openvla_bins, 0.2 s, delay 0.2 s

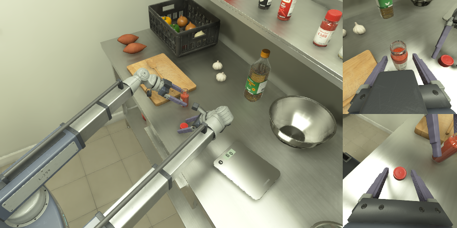R 59 54 1138, -59 20 78, 53 -64 56, 64. L 62 -77 1213, 83 39 40, -3 75 -66, 72. Camera 907, -2 -66 -75

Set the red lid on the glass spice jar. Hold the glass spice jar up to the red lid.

128 128 128 127 128 128 69 128 128 128 128 128 128 118
